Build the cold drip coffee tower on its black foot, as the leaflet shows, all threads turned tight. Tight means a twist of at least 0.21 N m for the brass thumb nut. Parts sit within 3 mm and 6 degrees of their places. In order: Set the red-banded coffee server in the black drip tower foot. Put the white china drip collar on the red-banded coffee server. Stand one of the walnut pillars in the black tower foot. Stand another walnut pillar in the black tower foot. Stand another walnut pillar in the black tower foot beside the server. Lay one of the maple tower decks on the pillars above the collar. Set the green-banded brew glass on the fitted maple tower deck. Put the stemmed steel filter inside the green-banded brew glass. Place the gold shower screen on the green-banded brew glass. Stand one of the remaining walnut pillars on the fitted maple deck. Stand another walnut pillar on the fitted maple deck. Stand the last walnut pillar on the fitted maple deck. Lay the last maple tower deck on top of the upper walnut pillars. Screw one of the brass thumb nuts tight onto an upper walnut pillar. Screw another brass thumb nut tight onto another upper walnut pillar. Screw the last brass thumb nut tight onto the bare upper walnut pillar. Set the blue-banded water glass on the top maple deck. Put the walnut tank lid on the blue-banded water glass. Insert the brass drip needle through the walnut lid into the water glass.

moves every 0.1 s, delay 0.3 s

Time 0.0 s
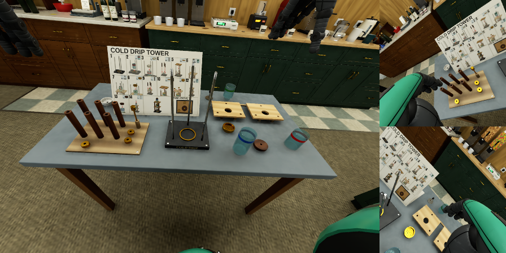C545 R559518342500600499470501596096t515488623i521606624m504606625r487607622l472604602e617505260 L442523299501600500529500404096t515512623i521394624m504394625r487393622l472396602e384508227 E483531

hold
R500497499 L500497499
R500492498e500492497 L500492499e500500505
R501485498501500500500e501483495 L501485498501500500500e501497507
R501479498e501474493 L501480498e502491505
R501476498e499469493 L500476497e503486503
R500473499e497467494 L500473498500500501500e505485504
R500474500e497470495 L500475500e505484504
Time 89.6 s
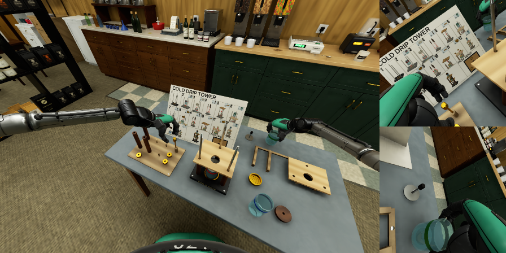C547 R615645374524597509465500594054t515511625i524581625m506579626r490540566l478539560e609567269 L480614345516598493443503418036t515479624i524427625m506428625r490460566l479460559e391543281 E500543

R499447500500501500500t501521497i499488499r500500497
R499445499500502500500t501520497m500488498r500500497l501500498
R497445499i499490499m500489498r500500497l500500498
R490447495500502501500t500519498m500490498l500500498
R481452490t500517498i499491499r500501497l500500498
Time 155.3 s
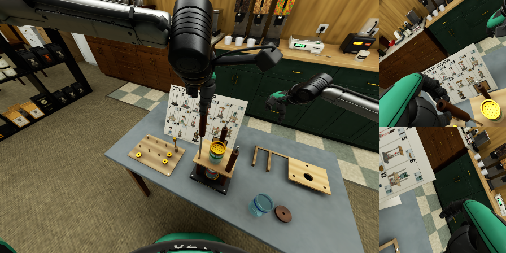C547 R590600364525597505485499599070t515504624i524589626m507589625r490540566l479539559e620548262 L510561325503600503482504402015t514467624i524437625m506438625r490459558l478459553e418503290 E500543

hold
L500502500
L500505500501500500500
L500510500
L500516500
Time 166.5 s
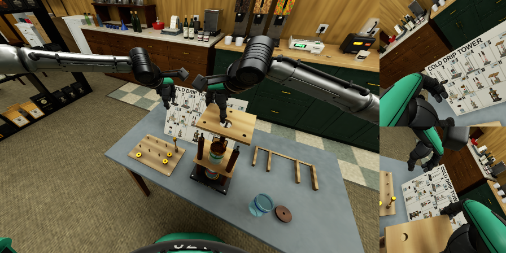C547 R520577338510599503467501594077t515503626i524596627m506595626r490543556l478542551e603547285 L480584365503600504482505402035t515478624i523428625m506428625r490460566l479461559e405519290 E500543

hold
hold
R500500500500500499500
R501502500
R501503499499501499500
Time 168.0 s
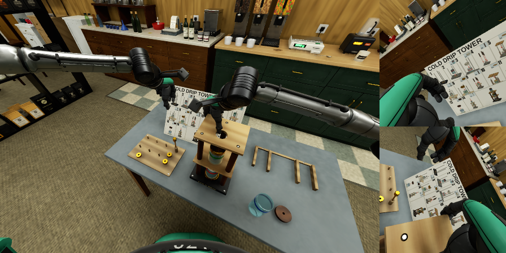C547 R519588338511599503467501594077t515503626i524596627m506595626r490543556l478542551e602551284 L480584365503600504482505402035t515478624i523428625m506428625r490460566l479461559e405519290 E500543

R500505500
R500504500
R500504499
R500504499
R500504500
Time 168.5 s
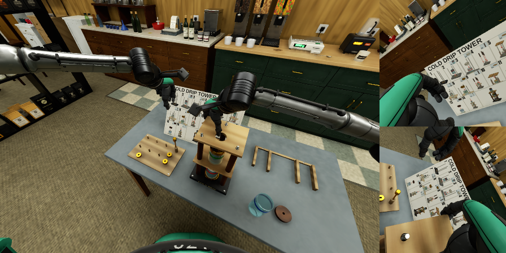C547 R519591338511599503467501594077t515503626i524596627m506595626r490543556l478542551e602553284 L480584365503600504482505402035t515478624i523428625m506428625r490460566l479461559e405519290 E500543

R500503500
hold
hold
Rt500508500i498496500m501496500 Lt500503500i500496500m500497500
Rt501500500i500499500m500499500 L500502500500499500500
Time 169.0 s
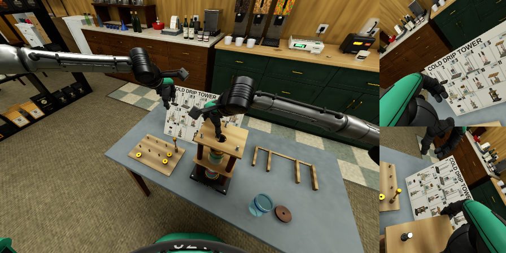C547 R519593338511599503467501594077t515503626i524596627m506595626r490543556l478542551e602554283 L480584365503600504482505402035t515478624i523428625m506428625r490460566l479461559e405519290 E500543

R500499500t500499500i500501500m500501500 L498512497500496500500
R500496500t500499500i500502500m500502500 L496524493499492500500
R500487500t500498500i500502500m500503500 L495536490499487500500
R503477501t500498501i499502500m500503500 L495543487499484500500e506514507
R516473505t500496500i500502500m500503500 L494547486499484501500e508516508
R530474510t500495500i500502500m501504500r500500503l500500503 L493547487499484501500e510519509
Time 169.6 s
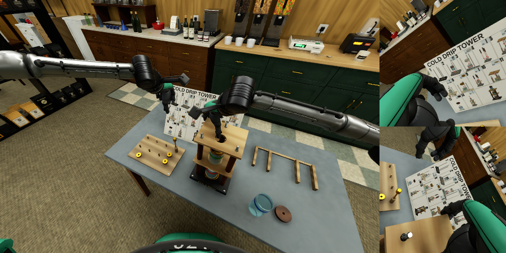C547 R519593338511599503467501594081t515501625i524598626m505596626r490543556l478542551e602553284 L479589363503600504488504401041t515481624i523424625m506425625r490460566l479461559e405521290 E500543

R542479515t500495499i500501500r500499504l500499504 L494547486499483501500e511522509
R549486517t500495499r500496505l501498506 L494548487499483501500e513525509
R552489518i500501499r500498505l500498503 L495547489499483500500e516526509
R552491518r500500504l500499502 L495549490499483500500e517528508
R551492518i500501500r500501503l500500502 L496549492499483500500e520532507
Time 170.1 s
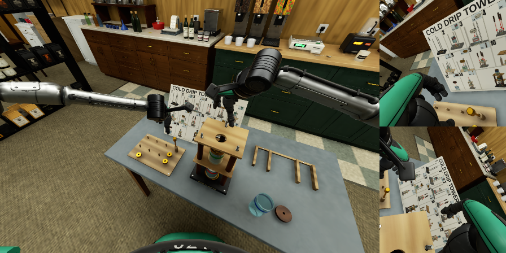C547 R531580342512599503467501594091t515495625i524601626m506602626r490543559l478542553e609548279 L476614356501600502518502402041t515481624i523424625m506425625r490460566l479461559e409530295 E500543

R551491518t500499500r500500502 L497547495499484500500e521531505
R552491518r500500502 L499540497499487500500e519526503
R552491518r500499501 L500530498500491500500
R552491518l500499501 L500516499
R550492517
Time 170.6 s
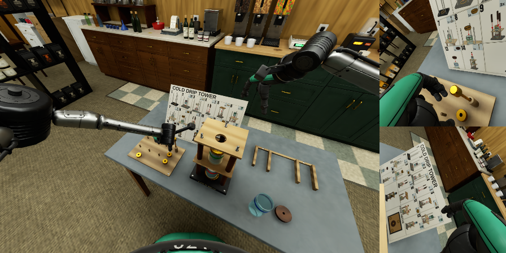C547 R559575353511599503467501594096t515492624i524602625m506602626r490541565l478540558e618544267 L473641352501600500548500412042t515481624i523424625m506425625r490460566l479461559e419546299 E500543

R542493514 L500500500500500500500
R532495511l501500501
R518496506
hold
hold
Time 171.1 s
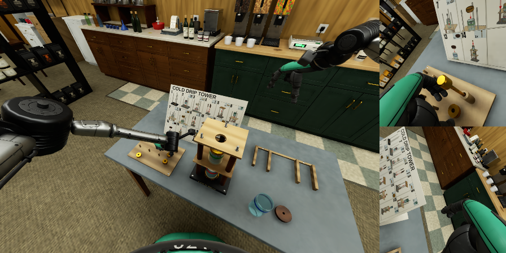C547 R585571362511599503467501594096t515491624i524602626m506602626r490540566l478539559e620542263 L473649351501600500555499416042t515481624i523424625m506425625r490460566l479461559e423552299 E500543

hold
R500500500
L499501500
L499508500
L498516500500500501500
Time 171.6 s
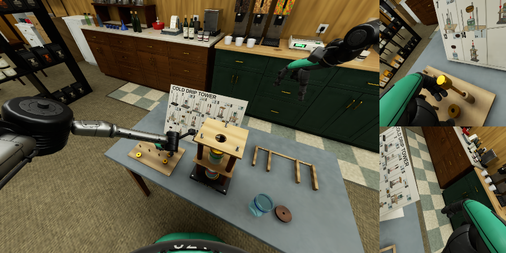C547 R590570364512599503467501594096t515491624i524602626m506602626r490540566l479539560e620542263 L474649351501600500555499416042t515481624i523424625m506425625r490460566l479461559e423552299 E500543

L499519500
L499518500
L499511500
hold
hold
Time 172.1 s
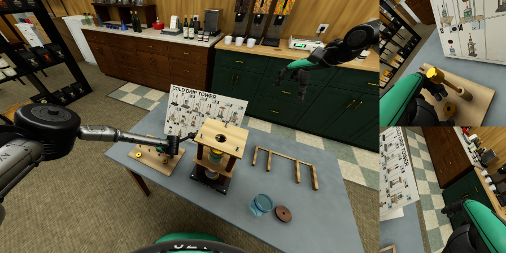C547 R590570364512599503467501594096t515491624i524602626m506602626r490540566l479539560e620542263 L473656351500600500555500416042t515481624i523424625m506425625r490460566l479461559e425556299 E500543

hold
L500500500t500493500i500506500m500505500
L501501500t500488500i500511500m500511500
Lt500487500i500512500m500511500
L501501500t500490500i500511500m500511500
Lt501499499i500500499m500498500
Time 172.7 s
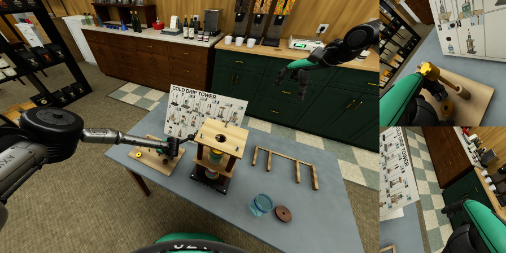C547 R590570364512599503467501594096t515491624i524602626m506602626r490540566l479539560e620542263 L473658351500600500555500416036t515478624i523427626m506428625r490460566l479461559e426558298 E500543

Lt502494497i499501498m500498498r500500497l500500498
Lm500498498l501500497
Lt501491498i499506499m500504499r500500497
L500497500t500493499r500500497l501499497
L500485500i499507499r500500497e495488502
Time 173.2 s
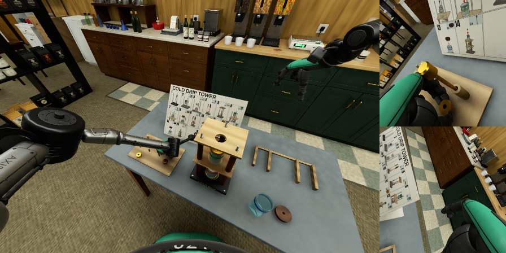C547 R590570364512599503467501594096t515491624i524602626m506602626r490540566l479539560e620542263 L473658351500600500555500416022t515471624i524433625m506434624r490460564l479461558e426558298 E500543

L499471500501501500500l500500498e490479503
L499458500501502500500t501492498r500499497l500500498e485473502
L500450499500503500500t502492498l500500498e480470499
L500446499499504500500e481468498
L501446499499504500500r500499498l500499498e484468497
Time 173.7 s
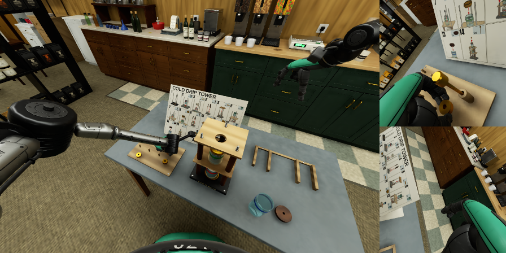C547 R590570364512599503467501594096t515491624i524602626m506602626r490540566l479539560e620542263 L473650351500600501554501416021t514471624i523434625m506435625r490460560l479460554e424554299 E500543

L502446499500503500500e484470495
L503446499500503500500e486472494
L504447497499504500500t501492498r500499499l500499499e489474494
Re501497499 L506447496499504500500e492474493
L509448494500504500500e494475494
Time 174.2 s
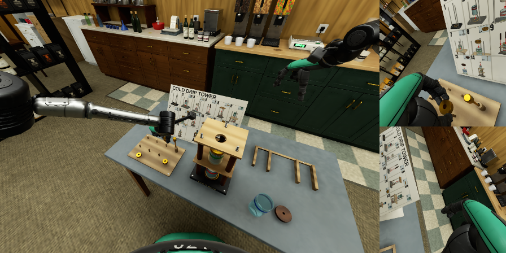C547 R590570364512599503467501594096t515491624i524602626m506602626r490540566l479539560e620542263 L473621351500600501549501413021t515471624i523434625m506435625r490459557l478459552e414537298 E500543

L512448492500504500500e499476495
L518452488499504500500e504477497
L524455486500504500500
L532466481500504501500
L538473477500503500500
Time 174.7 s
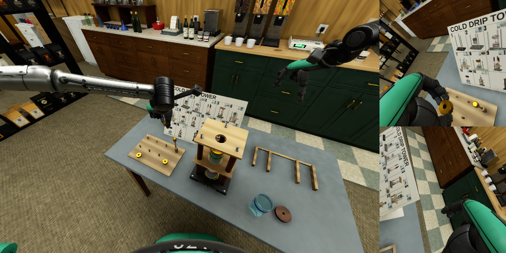C547 R590571364512599503467501594096t515491624i524602626m506602626r490540566l479539560e620541263 L478594347501600501542500409021t515471624i523434625m506435625r490458556l478458551e410524294 E500543

L542481474499503500500
L544485473499504500500e534488508
L544486473500503500500
L544485473500503500500
L544486473500503500500
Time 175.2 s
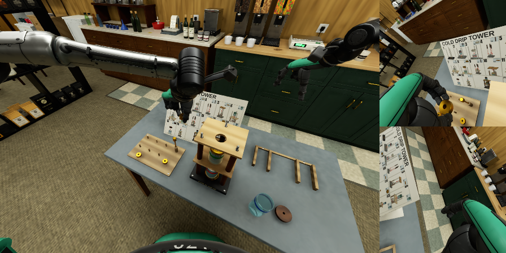C547 R590570364512599503467501594096t515491624i524602626m506602626r490540566l479539560e620541263 L497577335500600500536500407021t515471624i523434625m506435625r490458556l478458551e420515296 E500543

L543486473500504500500
L544490473500504499500e540494499
L543495473500504499500e541496497
L537508477500504500500e536503498
L529521482500504500500e529517502
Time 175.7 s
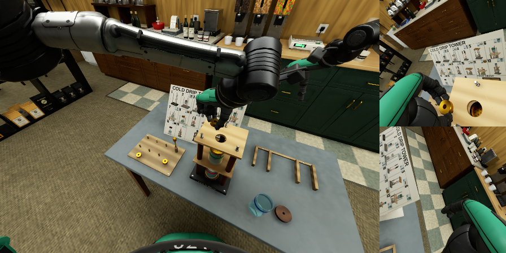C547 R590570364512599503467501594096t515491624i524602626m506602626r490540566l479539560e620541263 L521570320500600501530501404021t515471624i523434625m506435625r490458556l478458551e441511299 E500543

L517529490500503499500e515529507
L506529496500502499500e506536509
L501518500e500524506
L499506500500501500500
hold
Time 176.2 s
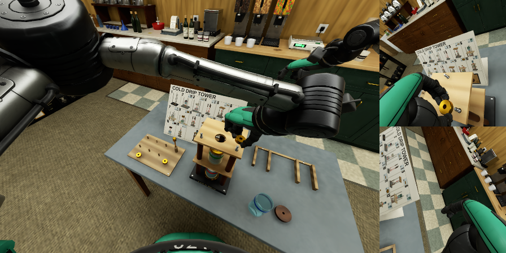C547 R590570364512599503467501594096t515491624i524602626m506602626r490540566l479539560e620541263 L536579311500600500524500403021t515471624i523434625m506435625r490458556l478458551e458517300 E500543

hold
hold
hold
L500500501
L501501502
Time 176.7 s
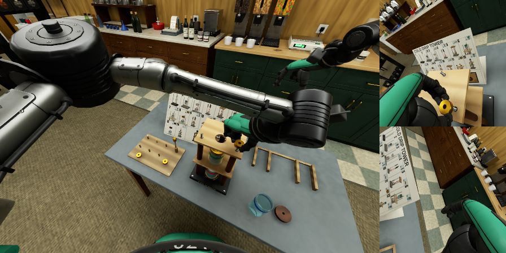C547 R590571364512599503467501594096t515491624i524602626m506602626r490540566l479539560e620541263 L537582311500600500523500403021t515471624i523434625m506435625r490458556l478458551e458523301 E500543

L501502502
L501504501
L500504501
L500504500e500506501
L500504500e499511502
